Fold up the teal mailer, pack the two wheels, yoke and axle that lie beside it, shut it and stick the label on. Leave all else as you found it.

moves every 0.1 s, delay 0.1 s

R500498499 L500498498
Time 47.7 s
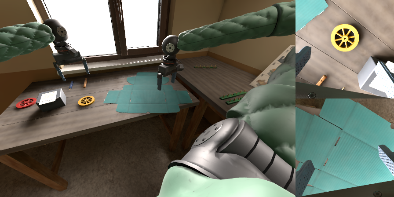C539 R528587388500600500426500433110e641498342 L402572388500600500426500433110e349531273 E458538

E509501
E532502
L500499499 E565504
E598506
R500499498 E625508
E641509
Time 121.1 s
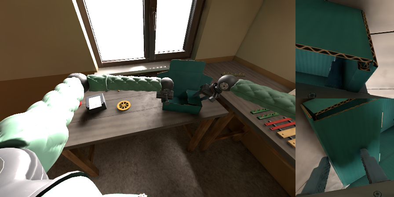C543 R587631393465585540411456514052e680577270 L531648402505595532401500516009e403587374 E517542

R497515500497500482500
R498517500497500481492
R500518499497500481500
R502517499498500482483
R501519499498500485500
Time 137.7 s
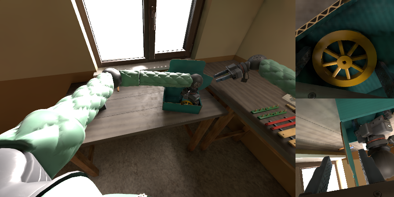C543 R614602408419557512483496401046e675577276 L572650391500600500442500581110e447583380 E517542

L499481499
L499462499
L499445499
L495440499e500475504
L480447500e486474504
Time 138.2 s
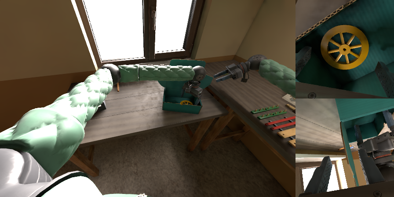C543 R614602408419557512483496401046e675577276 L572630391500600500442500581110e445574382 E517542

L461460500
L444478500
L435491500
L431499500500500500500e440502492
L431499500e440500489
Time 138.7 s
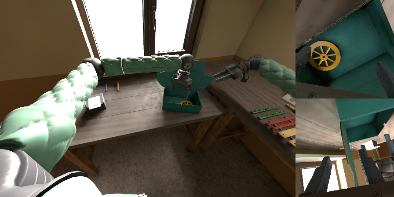C543 R614602408419557512483496401046e675577276 L545620391500600501442500581110e419568381 E517542

L433499500e441500486
L433499500
L432499500
L433499500
L431499501e442498473
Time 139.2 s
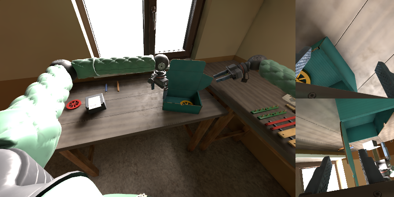C543 R614602408419557512483496401046e676577276 L511620392500600501442500581110e386568370 E517542

L432499500e443496470
L433499500e447496468
L433499500e448496465
L432499500e449495462
L433499500
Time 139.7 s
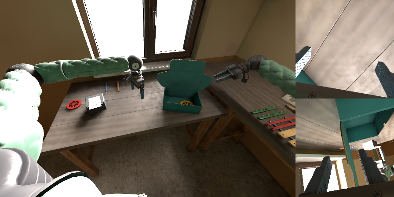C543 R615602409419557512483496401046e676577276 L476620392500600501442500581110e356564351 E517542

L432499500
L433499500
L432498500
L433498500
L433499500e468490456
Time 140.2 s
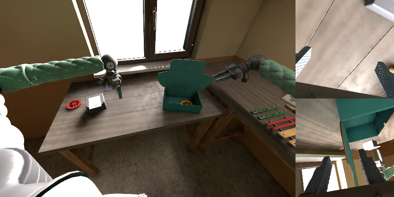C543 R615602409419557512483496401046e676577277 L441620393500600500442500581110e333561327 E517542

L433499500
L435498500
L433499499
L433498500500500500500
L434498500
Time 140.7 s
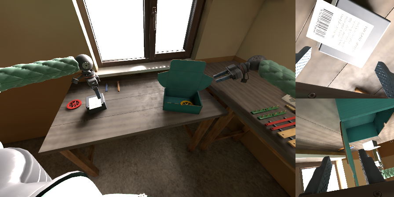C543 R615602409419558512483496401046e676578277 L407620394501600500442500582110e319556302 E517542

L433498500
L433499500
L437501499
L440506499e493498478
L447511499e495500484
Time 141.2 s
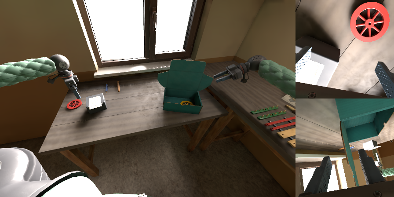C543 R615602409419557512483496401046e677578277 L373622394501600500442500581110e313551283 E517542

L456517500e498500491
L465519500e499500497
L474519499
L485511499
L495503499
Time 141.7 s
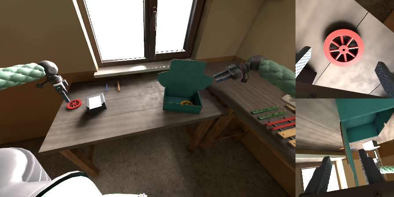C543 R615602409419558512483496401046e677578277 L356631394501600500442500581110e312551277 E517542

hold
hold
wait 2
L502498499
hold
L502498499
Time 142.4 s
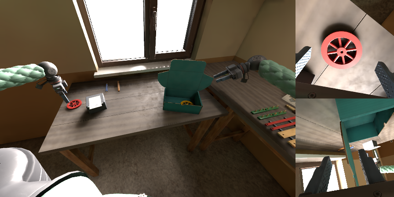C543 R615602409419558512483496401046e677578277 L357631394501600500442500581110e312551278 E517542

hold
hold
L506514502
L511530504
L511537505
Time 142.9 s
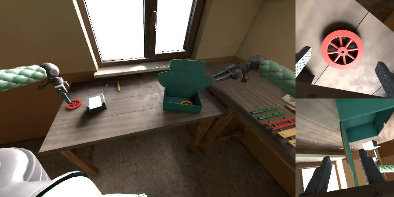C543 R615602409419558512483496401046e677578278 L359637396500600500442500581110e312552281 E517542

L508532503
L504527500500499500500
L501519499
L501510499
hold
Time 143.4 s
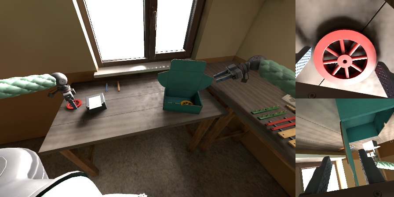C543 R615602409419558512483496401046e677578277 L361650396501600500441500581110e314553286 E517542

hold
L500498499500500500480
hold
hold
hold
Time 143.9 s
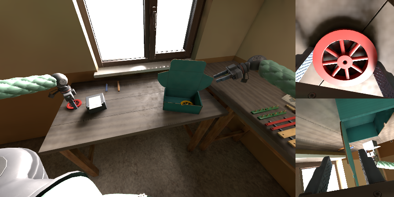C543 R615602409419558512483496401046e677578277 L361651396501600500441501581099e313553286 E517542

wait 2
L501481499
L501462499
L504445499
L509441498
L525447499
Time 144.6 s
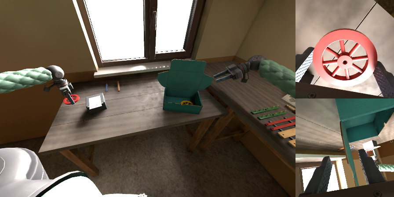C543 R615602409419557512483496401046e677578277 L362632396501600500441500581099e312551282 E517542

L542458499
L557476500
L563490499
L565498499500501500500
L565498499
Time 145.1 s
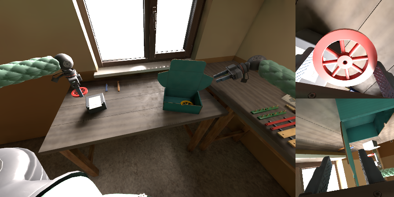C543 R615602409419557511483496401046e676578277 L390621396500600500442500581099e316554293 E517542

L566498499e518511547
L565498498e521510548
L566498498500500500500e525508551
L565498499
L566497499
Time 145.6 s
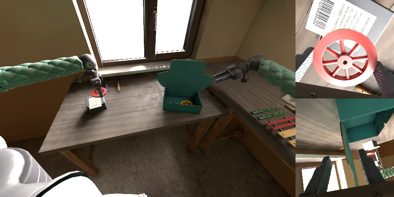C543 R615602409419557511483496401046e676578277 L424621396500600500442500581099e326558316 E517542

L565498498
L564498499
L566499499e541509552
L564499499e544508550
L566498499e547509549
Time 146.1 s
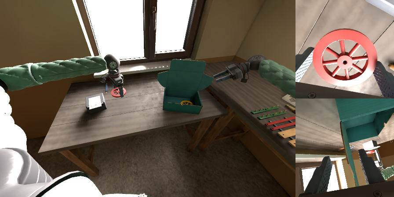C543 R615602409419558511483496401046e676577277 L457621396500600500442500581099e344562340 E517542

L564498499e551509547
L566498498e552509545
L564498498e555508542
L564498499e556507539
L565498499
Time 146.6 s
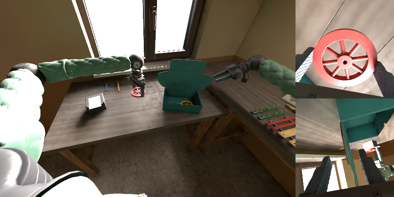C543 R615602409419557511483496401046e676577276 L491621396500600500442500581099e369566361 E517542

L565499499
L565498498
L564498499e563506527
L563498499e564503524
L559498499e563502520
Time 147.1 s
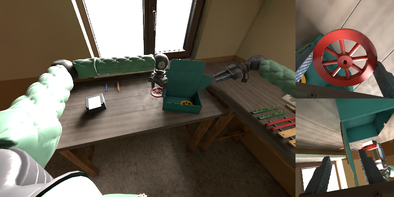C543 R615602408419557511483496401046e676577276 L524621395500600499442500581099e399568376 E517542

L554499499
L546500500
L534508499
L523515499
L509513499
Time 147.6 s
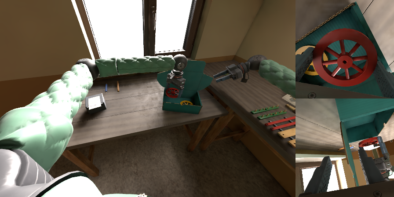C543 R614602408419557512483496401046e675577276 L546624395500600500442500581099e420571381 E517542

L502504500
hold
hold
hold
L499499499
L498499499
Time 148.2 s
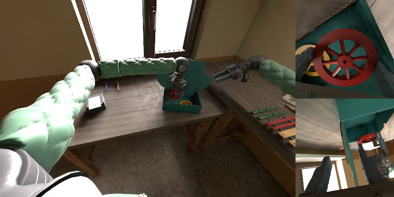C543 R614602408419557512483496401046e675577276 L547626395500600500442500581099e421571381 E517542

L497499499
L497499499
hold
hold
L500513499
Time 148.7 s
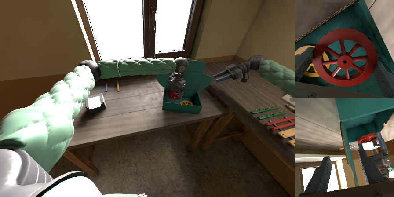C543 R614602408419557512483496401046e675577276 L546626395500600500442500581099e420572380 E517542

L500528499
L499537499e507520498
L499535500e506517498
L499531499501500500500
L499526499
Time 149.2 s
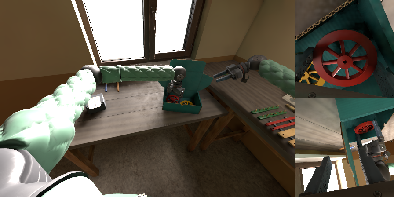C543 R614602408419557512483496401046e675577276 L546643395500600500442500581099e421579379 E517542

L499519499
L499515499500500500511
L500508500
hold
hold
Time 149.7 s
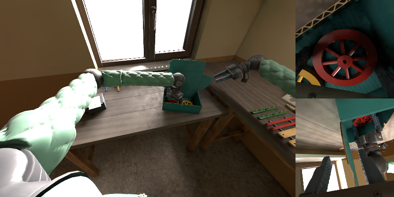C543 R614602408419557512483496401046e675577276 L547650395499600500442499581110e422583379 E517542

hold
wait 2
L499481499
L499461499e503483504
L499444500e502475505
L495438500500499500496e499474504
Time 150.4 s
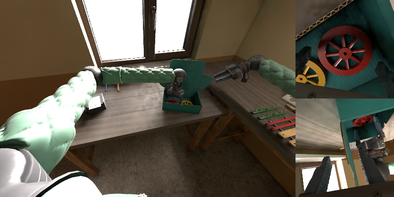C543 R614602408419557512483496401046e675577276 L547637395500600501442499581110e421576380 E517542

L479446500500496500500e486478501
L459461502500492500489e468484496
L442478504499488500500e450494489
L435491504499486499494e444500484
L430499504500485500500e440501480
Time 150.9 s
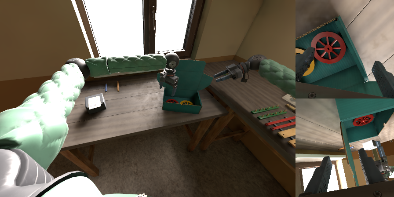C543 R614602408419557512483496401046e675577276 L525620397500600500430500571093e400568376 E517542

L432500504500485500494e444502478
L432498506500485500500e445500475
L433499507500485500493e450498474
L432499512500484501500
L433499517499485500494
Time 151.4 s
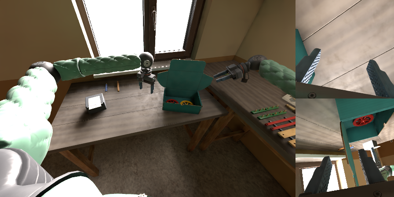C543 R615602408419557512483496401046e676577276 L491620401500600501413500549080e370566362 E517542

L436499524499485500500
L438499528500485500493e468496476
L441499530500485501500e475496480
L440498532500485501494e479496482
L440499533500485500500e481498483
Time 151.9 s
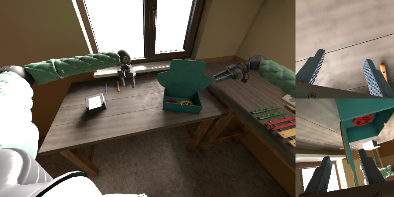C543 R615602409419557512483496401046e676578276 L459620416500600500403500524061e352564348 E517542

L441498532501485500494e484498485
L440498532501485500500e487500487
L442498532501485500494e490498490
L444502530500485500500
L446505529500486501492
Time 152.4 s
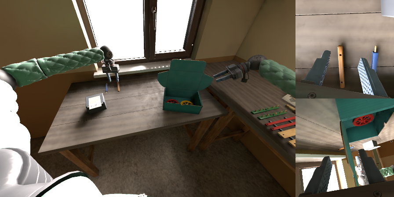C543 R615602409419558512483496401046e676577276 L429620433501600500400501497049e343562339 E517542

L453511525500487501500
L460517521501488500500
L468520517501490500500
L477519512501492501500
L488511506
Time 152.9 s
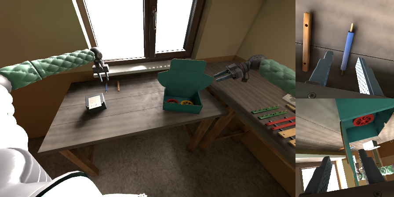C543 R615601409419558512483496401046e677577276 L409629444501600500403501478041e341564336 E517542

hold
L500498499500500500500
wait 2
L501498499
hold
L502497499
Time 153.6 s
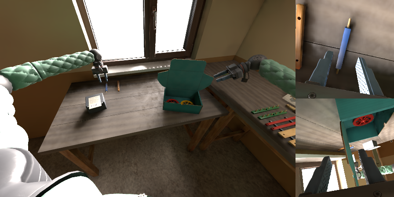C543 R615601409419558511483496401046e677577276 L408630444500600500403500476041e341565336 E517542

L503497499
hold
hold
hold
Re495499507 L499514503e510502510
